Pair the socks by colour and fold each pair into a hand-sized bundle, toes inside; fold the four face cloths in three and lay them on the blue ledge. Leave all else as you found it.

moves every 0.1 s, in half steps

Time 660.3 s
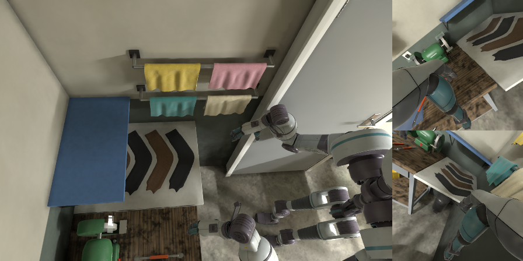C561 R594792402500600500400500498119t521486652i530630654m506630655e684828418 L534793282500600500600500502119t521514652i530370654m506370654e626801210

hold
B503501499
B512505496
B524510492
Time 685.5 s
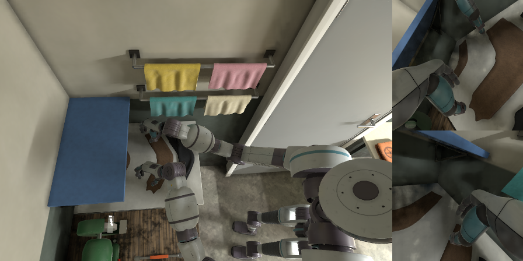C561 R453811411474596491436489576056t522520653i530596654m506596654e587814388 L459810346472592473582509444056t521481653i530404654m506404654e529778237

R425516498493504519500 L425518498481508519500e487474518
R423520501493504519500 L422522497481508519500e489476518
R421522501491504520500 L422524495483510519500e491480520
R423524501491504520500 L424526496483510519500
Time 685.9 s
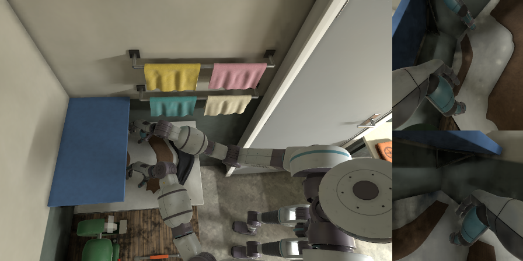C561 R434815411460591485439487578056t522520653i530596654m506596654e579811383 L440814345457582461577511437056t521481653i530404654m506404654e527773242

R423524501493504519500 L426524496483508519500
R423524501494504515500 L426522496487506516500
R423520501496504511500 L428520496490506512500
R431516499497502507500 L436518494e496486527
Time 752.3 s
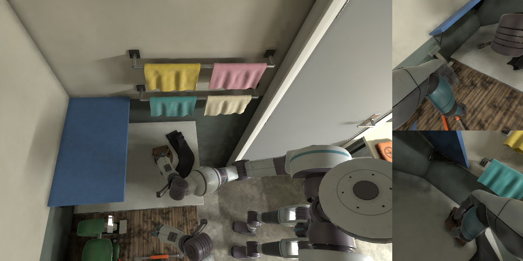C561 R476819371481588543465453581026t521535653i530581655m506581654e594826368 L492795276494600502596506471062t521483653i530401654m506401654e559778163

R501502496498500498500i500500499m500501500
R501502494496500499500t500501500
R501502494496500499500i500499500
R501504496498500498500
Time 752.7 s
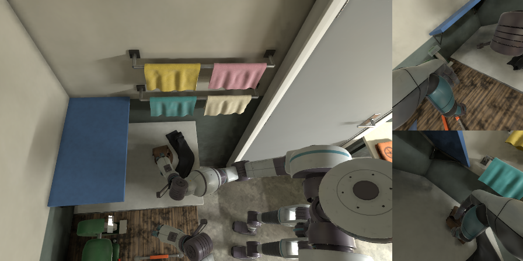C561 R476820369482590541464456582025t521535653i530581655m506581654e594826366 L492795275494600502596506471062t521483653i530401654m506401654e559778163

hold
hold
hold
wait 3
R503492493498498498500t500498500i500502500m500502500
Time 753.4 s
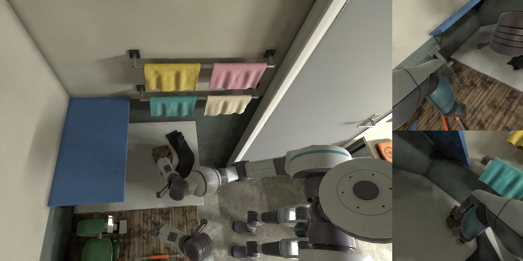C561 R476820369482590541464456582025t521536653i530580655m506581654e594826366 L492795276494600502596506471062t521483653i530401654m506401654e559778163

R508486485498496498500t500494500i500506500m500505500
R512476476498492498500t500491500i500509500m500508500
R515474469496488499500t500489500i500510500m500510500e503502506
R517472467493484497500t500489500i500511500m500511500
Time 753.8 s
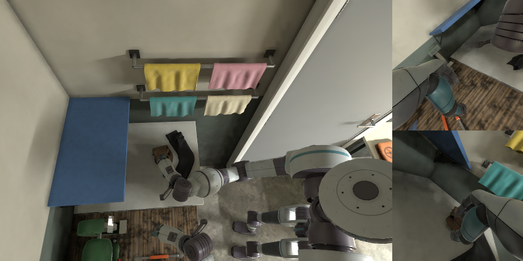C561 R479815364481591537458459581046t521525653i530591655m506591655e594826366 L492795275494600502596506471062t521483653i530401654m506401654e559778163

R521476466493480495500i500507500
R523478468491478493500
R524480472488476492500
R524482474488476490500
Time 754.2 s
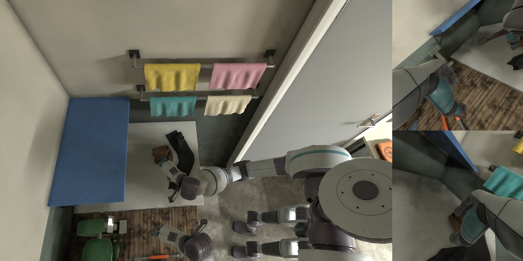C561 R484811357480594527443466575057t521519653i530596655m506597655e597827367 L492795275494600502596506471062t521483653i530401654m506401654e559778163

R524486476488476490500
R525490478488476492500
R523492480488476492500
R523496482490476489500e513500516
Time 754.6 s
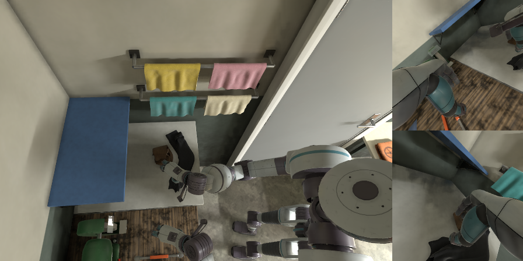C561 R488809352482597518430475567057t521519653i530596655m506597655e600829368 L492795276494600502596506471062t521483653i530401654m506401654e559778163

R522498484490476489500
R522506488490476489500
R520514488492476487500
R520520487492474487500
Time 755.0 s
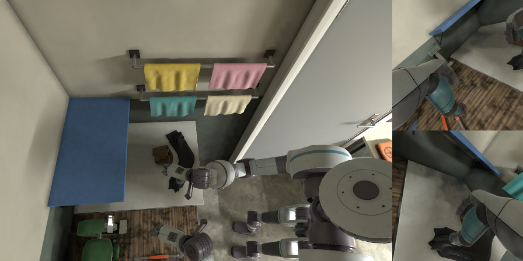C561 R494811348489599508416486553057t521519653i530596655m506597655e603829372 L492795276494600502596506471062t521483653i530401654m506401654e559778163

R518522489492476489500
R517526493492478489500
R515524495494482491500
R512520496495486493500
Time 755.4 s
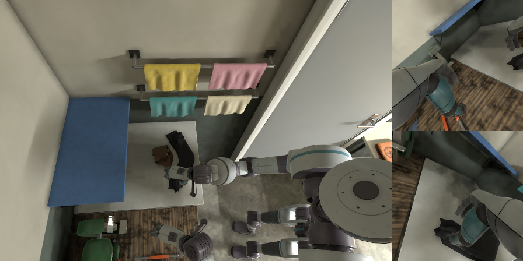C561 R497815346495600503409494541057t521519653i530596655m506597655e607830374 L492795276494600502596506471062t521483653i530401654m506401654e559778163

R508516497497490496500
R504508497498496498500
hold
R500500500
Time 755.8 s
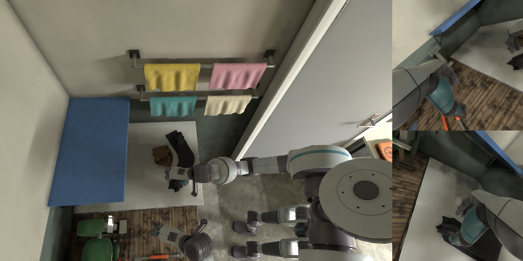C561 R498817346497600501407496537057t521519653i530596655m506597655e609830375 L492795275494600502596506471062t521483653i530401654m506401654e559778163

hold
R500502500
R500508500
R502514502
R502516502
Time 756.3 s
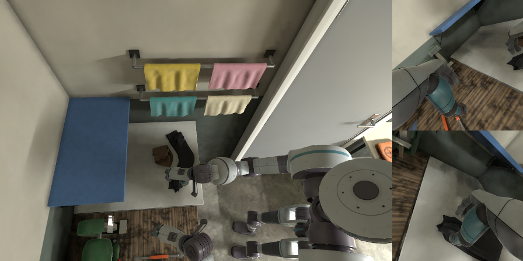C561 R499819346497600501407497537057t521519653i530596655m506597655e610831375 L492795276494600502596506471062t521483653i530401654m506401654e559778163

R500516502
R500518502
R502518502
R502518502
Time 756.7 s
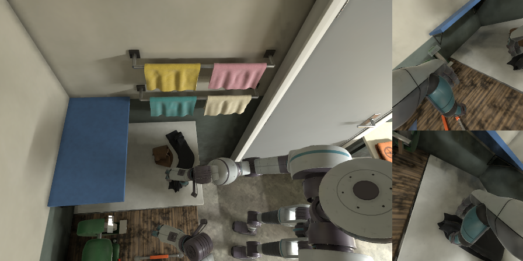C561 R499823346497600501407497537057t521519653i530596655m506597655e612832375 L492795276494600502596506471062t521483653i530401654m506401654e559778163

R502518502
R502518502
R502516502
hold
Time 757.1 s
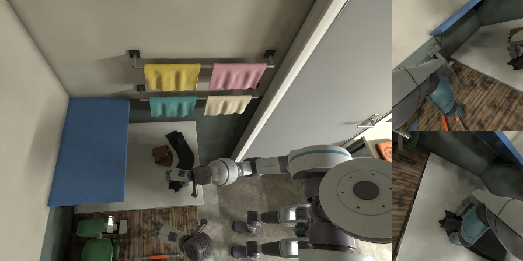C561 R499826346497600501407497537057t521519653i530596655m506597655e615832375 L492795276494600502596506471062t521483653i530401654m506401654e559778163

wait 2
Rt500505500i500498500m500498500
Rt500508500i500494500m500495500
Rm500495500
Rt500505500i500494500m500495500
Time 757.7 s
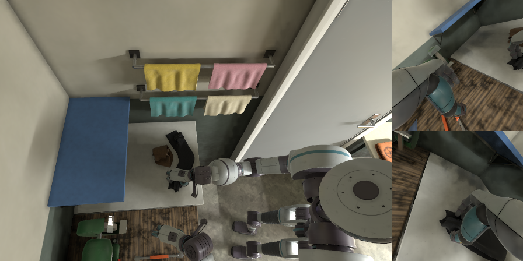C561 R499826346497600501407496537046t521526654i530591655m506593655e615832375 L492795276494600502596506471062t521483653i530401654m506401654e559778163

Rt500504500i500494500m500495500
Rt500504500i500494500m500495500
Rt500504500i500494500m500495500
Rt500505500i500494500m500495500
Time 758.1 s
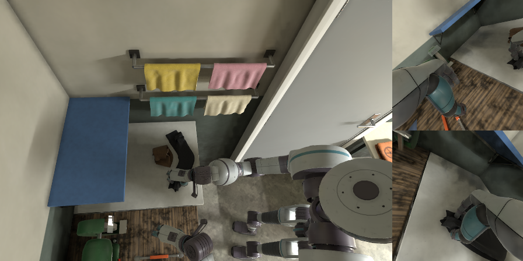C561 R499826346497600501407496537036t521529654i530585655m506587655e615832375 L492795276494600502596506471062t521483653i530401654m506401654e559778163

Rt500505500i500494500m500495500
Rt500505500i500494500m500495500
Rt500505500i500494500m500495500
Rt500506500i500493500m500495500
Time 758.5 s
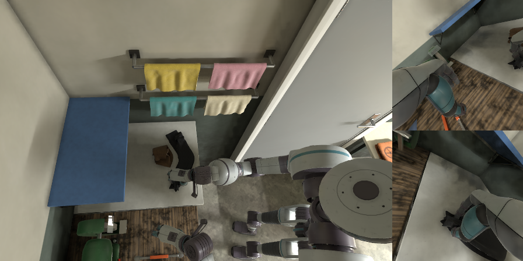C561 R499826346497600501407496537022t522536654i530577655m506580655e615832375 L492795276494600502596506471062t521483653i530401654m506401654e559778163

Rt500506500i500493500m500495500
Rt500506500i500493500m500495500
Rt500506500i500493500m500495500
Rt500506499i500492499m500494499
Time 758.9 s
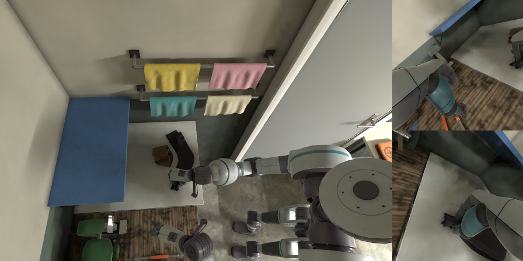C561 R499826346497600501407496537010t522542654i530570656m506575655e615832375 L492795276494600502596506471062t521483653i530401654m506401654e559778163

Rt500507500i500492499m500494500
Rt500507499m500495500
Rt500502499i500497499m500495500
Rm500494500
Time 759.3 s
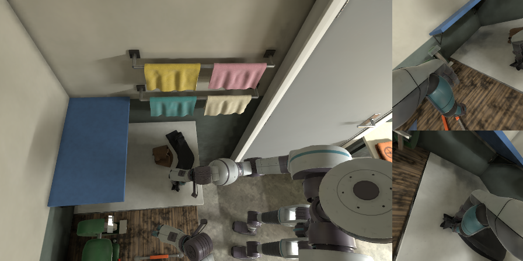C561 R499826346497600501407496537003t522544655i530566656m506568655e615832375 L492795275494600502596506471062t521483653i530401654m506401654e559778163

Ri500497499m500494500
Rm500494499
Rt501514496i500491497m500497497
Rt502525492i499484494m501494496
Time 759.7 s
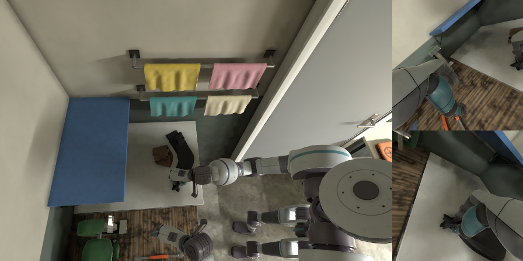C561 R499826346497600501407496537001t522543654i530564655m506564655e615832375 L492795276494600502596506471062t521483653i530401654m506401654e559778163

Rt503532488i499479491m501492495
hold
hold
R500502500
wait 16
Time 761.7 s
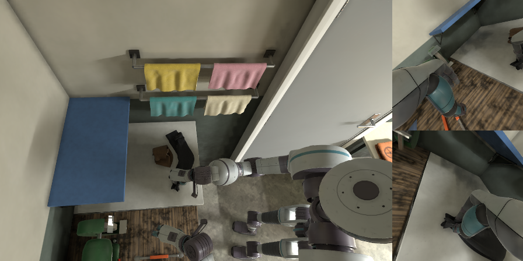C561 R499826346497600501407496537000t520544654i525565655m506564654e615833375 L492795276494600502596506471062t521483653i530401654m506401654e559778163

R500494500
R500486502498500502500
R503476504495498507500e504498512
R505472507495498509500
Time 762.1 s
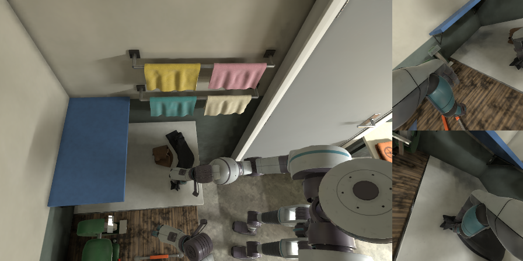C561 R500823347494600499407494537000t520544654i525565655m506564654e615832376 L492795275494600502596506471062t521483653i530401654m506401654e559778163

R506466513493500509500
R509462515492500512500
R509462519490500512500
R510466523489500510500
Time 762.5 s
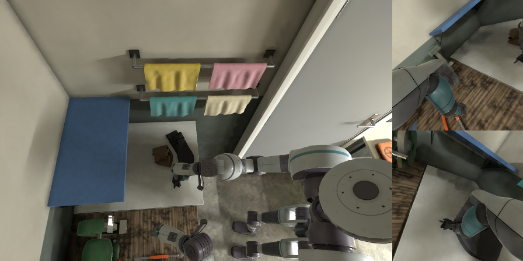C561 R501815350486599493408489537000t520544654i525565655m506564654e618833378 L492795275494600502596506471062t521483653i530401654m506401654e559778163

R511466529489500510500
R513470532488498510500
R514472536488498510500
R514476538488500510500
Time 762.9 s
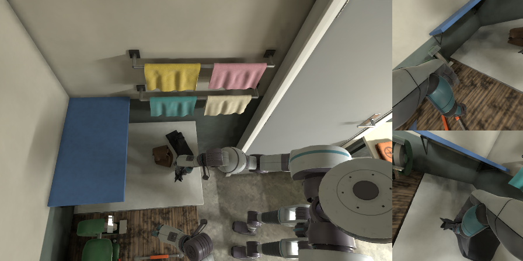C561 R503809356480597485408486537000t520544654i525565655m506564654e623833381 L492795276494600502596506471062t521483653i530401654m506401654e559778163

R515482540488500510500
R515488542486502511500
R515492544484502511500
R516494546482502511500
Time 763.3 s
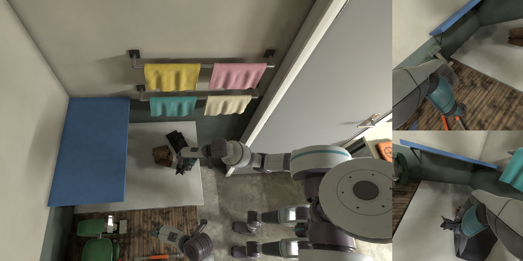C561 R506806364472593475410484539000t520544654i525565655m506564654e631834383 L492795275494600502596506471062t521483653i530401654m506401654e559778163

R514496546482502511500
R512498545482502511500
R511502543477504510500
R511504541475506510500
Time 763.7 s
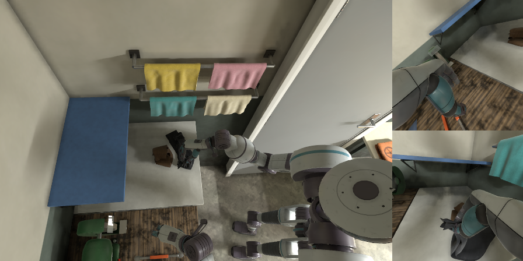C561 R508805374464585460412483544000t520544654i525565655m506564654e640835383 L492795276494600502596507471062t521483653i530401654m506401654e559778163

R509508539476506512500
R506510536476506512500
R506512536474506513500
R506514537473506511500
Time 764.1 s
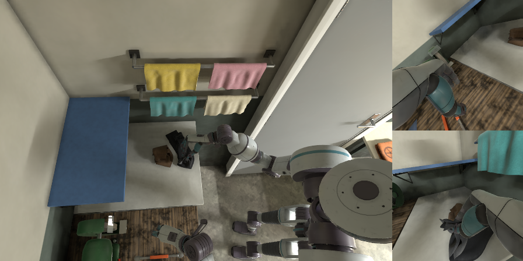C561 R509806381456572447415485551000t520544654i525565655m506564654e648837378 L492795275494600502596507471062t521483653i530401654m506401654e559778163

R506516537473506511500
R506518537473506511500
R504522538473506509500
R504528538473506507500
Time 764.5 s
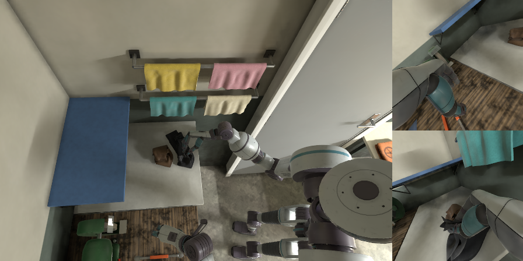C561 R510810389449558436418490557000t520544654i525565655m506564654e653838374 L492795275494600502596507471062t521483653i530401654m506401654e559778163

R502532534475506508500
R501534528477504508500
R501532520481502507500e525498504
R501530516487502506500e535490525
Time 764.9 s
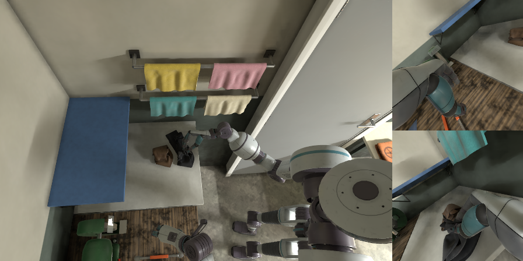C561 R510816394445545429420495560000t519544654i525565655m506564654e656838372 L492795275494600502596506471062t521483653i530401654m506401654e559778163

R502526512490500504500e526492520
R501518506492500503500e511498504
R500514500e505502495
Re501502496
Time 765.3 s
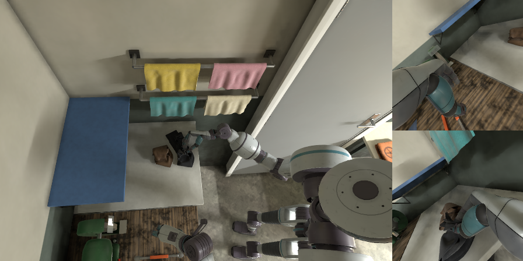C561 R510819395444540428420496560000t519544654i525565655m506564654e660837374 L492795276494600502596506471062t521483653i530401654m506401654e559778163

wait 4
R500500500
hold
hold
hold
R500500502t504525491i504484493m500496497
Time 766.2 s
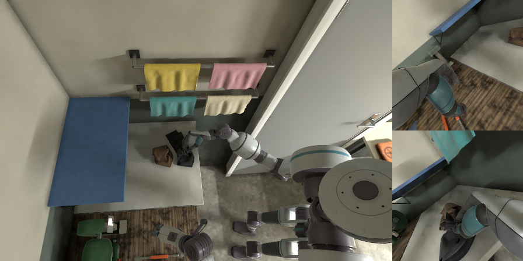C561 R510819395444541428420496560000t519544654i525565655m506564654e660837374 L492795275494600502596506471062t521483653i530401654m506401654e559778163

Rt503505497i504503499m500511500
R499502504t501484500i503524500m500520501
Rt500476500i500528500m500524501
R501502504t500476500i500524499m500516500
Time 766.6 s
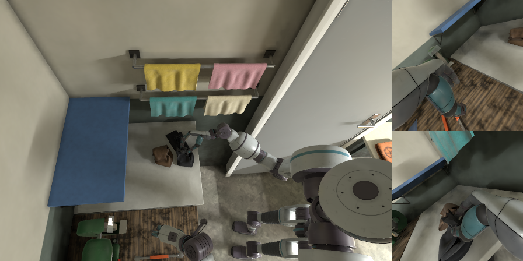C561 R510819396444541428420496560031t521532653i530585655m506583655e660837374 L492795276494600502596506471062t521483653i530401654m506401654e559778163

Rt500489500i500510499m500512500
R500502502t500497500m500506500
R498502502
R499502504t500501500
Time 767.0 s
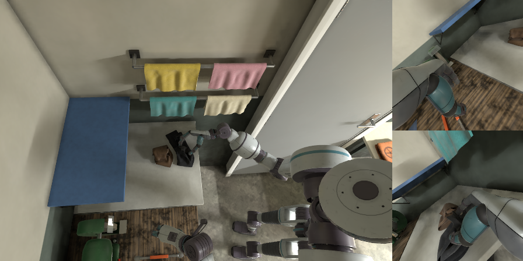C561 R510820396444540428420496560053t521521653i530595654m506594655e660837375 L492795276494600502596506471062t521483653i530401654m506401654e559778163

hold
R501500504
R501500504
R501502504
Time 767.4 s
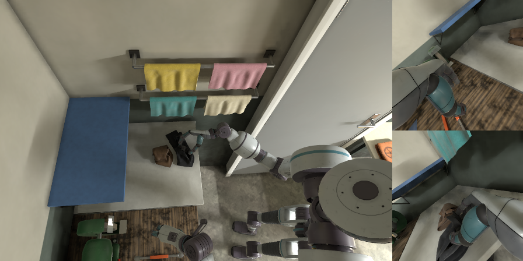C561 R510820397444540428420496560052t522522653i530595654m506594655e660837375 L492795276494600502596506471062t521483653i530401654m506401654e559778163

hold
hold
hold
hold
R500494502504502497500
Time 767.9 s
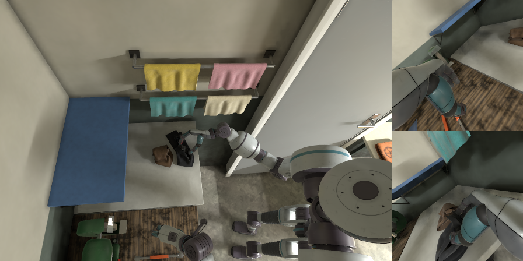C561 R510820397444541428420496560052t522522653i530595654m506594655e660837375 L492795276494600502596506471062t521483653i530401654m506401654e559778163

R503486506506506497500
R507476507507510495500
R509472507509514492500
R507468507512516490500
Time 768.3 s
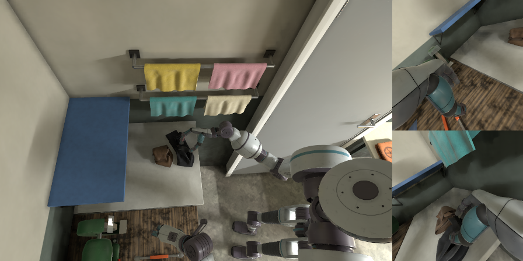C561 R512815399440548435425496566052t522522653i530594654m506594655e660837375 L492795276494600502596506471062t521483653i530401654m506401654e559778163

R505468507516518489500
R502472510518518485500
R498478511517516483500
R491482510517512481500
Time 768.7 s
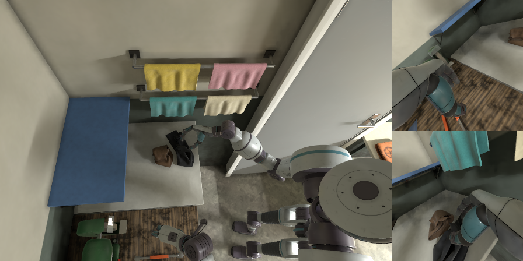C561 R512811402439561449433495574052t521522653i530594654m506594655e656838374 L492795275494600502596506471062t521483653i530401654m506401654e559778163

R489486508517510481500
R486488511517510479500
R483488509517510479500
R479486510519510479500
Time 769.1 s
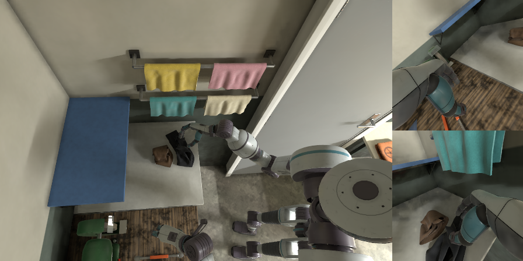C561 R509809404445573460438495578052t522522653i530595654m506594655e647837379 L492795276494600502596506471062t521483653i530401654m506401654e559778163

R477490508519510479500
R477492510517510479500
R478494512517510479500
R478494514517510479500
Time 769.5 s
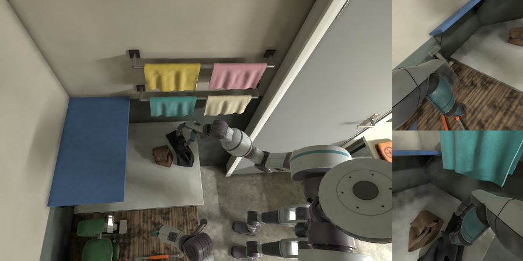C561 R504808407456586476443494582052t522522653i530594654m506594655e636834385 L492795276494600502596506471062t521483653i530401654m506401654e559778163

R476496514516508477500
R476500516516504475500
R475504518514502475500
R473510523514502475500
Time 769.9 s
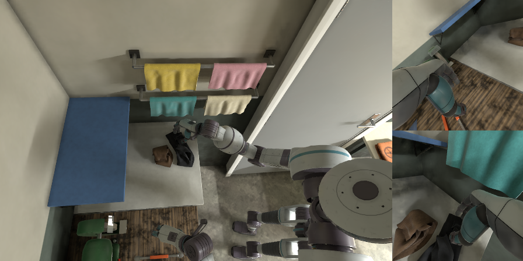C561 R500809411471595487445495583052t522522653i530594654m506594655e624829392 L492795276494600502596506471062t521483653i530401654m506401654e559778163

R471514523514502475500
R472518525514504475500
R472520525514504475500
R474520525512502478500
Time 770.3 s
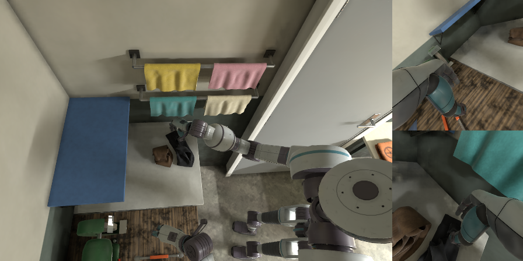C561 R495813417488599498446496584052t522522653i530595654m506594655e613823398 L492795275494600502596506471062t521483653i530401654m506401654e559778163

R477518522509500482500
R485516517508502487500
R488512512507502491500
R493504507503500495500
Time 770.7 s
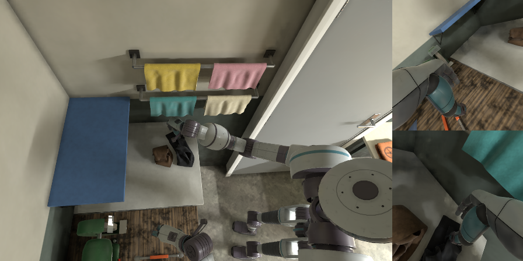C561 R492816421498600503447496585052t522522653i530595654m506594655e608819400 L492795276494600502596506471062t521483653i530401654m506401654e559778163

hold
hold
R502502502t500502500i500499500m500498500
R501508504498500498500t500505500i500496500m500495500
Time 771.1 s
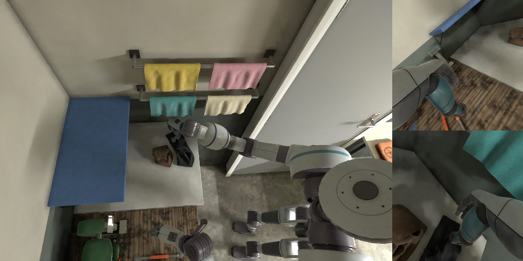C561 R492816421498600503446497584050t522523653i530594654m506593655e608819400 L492795276494600502596506471062t521483653i530401654m506401654e559778163

R501512506m500495500
R501514508495500497500t500504500i500496500m500495500
R501520508495500497500t500504500i500496500m500496500
R501522508495500497500t500504500i500496500m500497500
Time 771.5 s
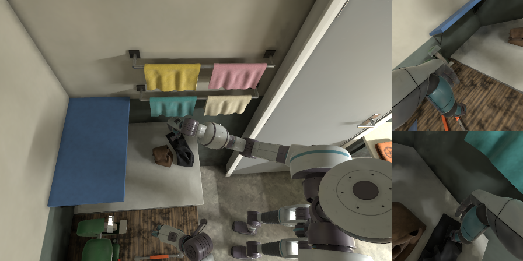C561 R492820423501600500446501584039t522528653i530588654m506587655e608819400 L492795276494600502596506471062t521483653i530401654m506401654e559778163

R501524506t500499500i500501500m500499500
R501522504498500500500t500504499i500498500m500498499
R500522502t500501500i500500501m500499500
R500518502i500500501
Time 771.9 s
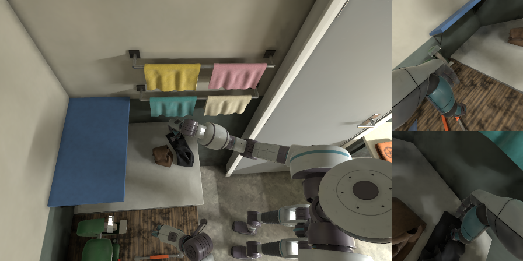C561 R492824423501600498446502584035t522530653i530587655m506585654e609820399 L492795276494600502596506471062t521483653i530401654m506401654e559778163

R498514502t500505499i500497499m500498500
R498510500t499500500i500498499m500501500
Rm500501500
hold
hold
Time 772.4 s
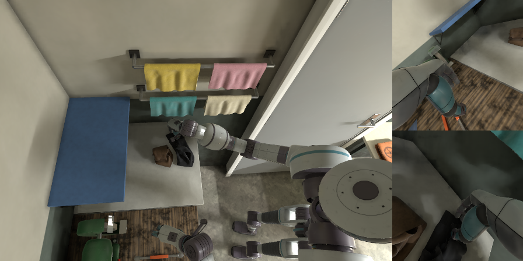C561 R492826424501600498446502584034t521531653i530586654m506585654e610820399 L492795275494600502596506471062t521483653i530401654m506401654e559778163

R502502500t500499500m500499500
R502502498t500503500i500497500m500495500
R502502498
R501502496t500503500i500497500m500495500
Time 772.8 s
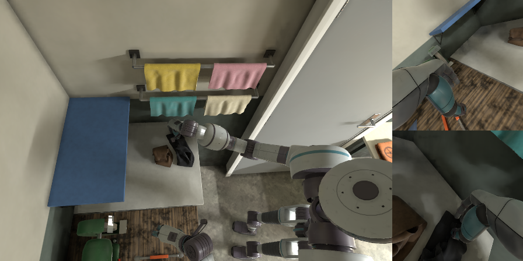C561 R493826423501600498446502584028t521533653i530583654m506581654e610821399 L492795275494600502596506471062t521483653i530401654m506401654e559778163

R503502495t500503500i500497500m500495500
Rt500503500i500497500m500495500
R502502498t500503500i500497500m500495500
R502502498t500503500i500497500m500495500
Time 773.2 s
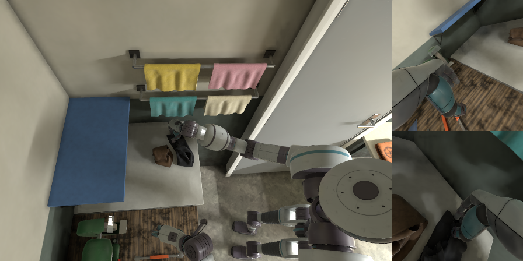C561 R493826422501600498446502584020t521537653i530579654m506575654e611821399 L492795275494600502596506471062t521483653i530401654m506401654e559778163

R501502496t500503500i500497500m500495500
Rt500503500i500497500m500495500
R502502498t500503500i500497500m500495500
R502502498t500504500i500497500m500495500
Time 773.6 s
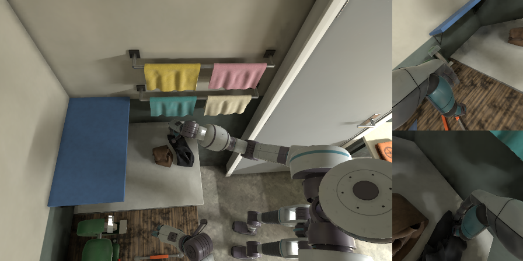C561 R494826422501600498446502584011t522540653i530576654m506569655e611821398 L492795275494600502596506471062t521483653i530401654m506401654e559778163

R501502496i500497501m500495500
R501502496t500504500i500496500m500494499
Rt500504500i500495500m500494499
Rt500504500i500494500
